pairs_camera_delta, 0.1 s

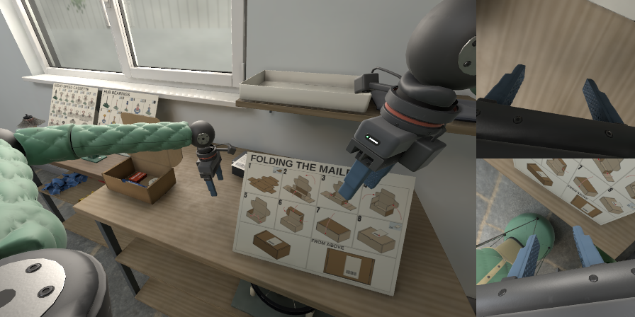R 196 43 337, -9 74 67, 88 -25 40, 48. L -78 98 778, 19 84 50, -18 53 -83, 82. Base. Camera 1327, 0 -85 -52

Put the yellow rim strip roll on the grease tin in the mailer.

R: position x=+0 y=+0 z=+0 rotation rx=+0.1 ry=+0.0 rz=+0.0 | L: position x=+52 y=+5 z=+10 rotation rx=-0.1 ry=+9.2 rz=+5.1 | base forward=+0 left=+0 turn_left=+0.0
